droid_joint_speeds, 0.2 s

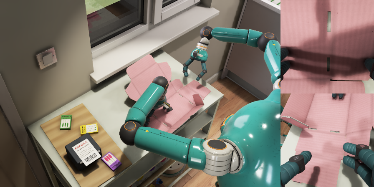R joints 94 69 -72 79 132 -79 9, 522 -189 90, -25 58 -77, 95 30 -9, 50, tips 0 -34 146, 12 33 146, -12 33 146. L joints 92 49 -68 101 81 -89 -17, 488 98 17, 1 0 -100, -2 100 0, 121, tips 0 70 145, 12 -69 146, -12 -68 146. Torso joints 412. Base. Camera -142 800 1242, 49 -45 -75, -66 -75 2

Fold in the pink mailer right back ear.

[-0.21, -0.41, 0.14, -1.18, 0.34, -0.70, -0.95, 0.61, 0.000, 0.000, 0.000, 0.000, 0.000, 0.000, 0.000, 0.000, 0.000, 0.00, 0.00, 0.00, -0.01, 0.00, 0.00, 0.00, 0.16, 0.000, 0.000, 0.000, 0.000, 0.000, 0.000, 0.000, 0.000, 0.000, 0.000, 0.000, 0.000, 0.00]
